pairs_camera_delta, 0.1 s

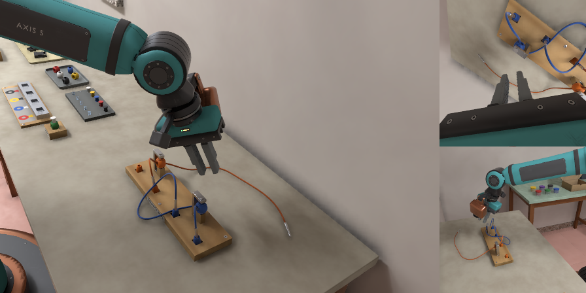R -23 40 745, 31 78 55, -93 14 33, 17. Camera 566, 7 -83 -55

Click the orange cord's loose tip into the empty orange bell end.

position x=+76 y=+13 z=+0 rotation rx=-8.0 ry=-13.8 rz=-8.4
